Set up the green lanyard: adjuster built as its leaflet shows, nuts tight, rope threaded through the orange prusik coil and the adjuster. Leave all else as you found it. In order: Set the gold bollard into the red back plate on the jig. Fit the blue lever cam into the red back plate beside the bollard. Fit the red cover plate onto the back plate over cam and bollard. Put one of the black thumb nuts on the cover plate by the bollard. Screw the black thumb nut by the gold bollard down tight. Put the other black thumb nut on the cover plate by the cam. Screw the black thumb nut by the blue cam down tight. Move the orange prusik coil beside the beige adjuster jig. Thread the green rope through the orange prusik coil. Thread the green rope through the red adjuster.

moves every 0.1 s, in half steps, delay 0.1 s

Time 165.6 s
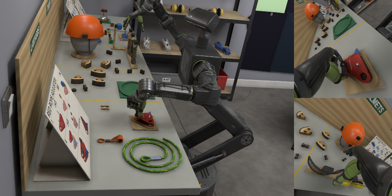C526 R495646791500600500400500500096t515488623i521606624m504606625r487607622l472604602e550641847 L511696599500600500521500402009t518468607i517434608m507455563r490457556l478458551e583652591

hold
hold
hold
hold
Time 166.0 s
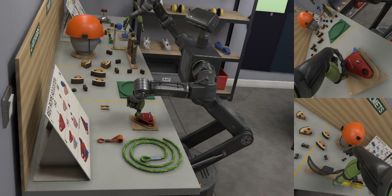C526 R495646791500600500400500500096t515488623i521606624m504606625r487607622l472604602e550641847 L511696599500600500513500401009t518468606i520434608m507455563r490457556l478458551e582651591

L502498501500512500500
L500498503500524500500t502482490
L500496503500530500500
L502496501500530500500
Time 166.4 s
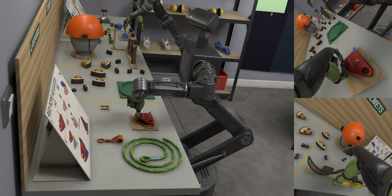C526 R495646791500600500400500500096t515488623i521606624m504606625r487607622l472604602e550641847 L511696599500600500502500400009t518468607i520434608m507455563r490457556l478458551e578649592

L502498501500528500500
L502498501500528500500
L502498501499530502500
L502498501499530502500
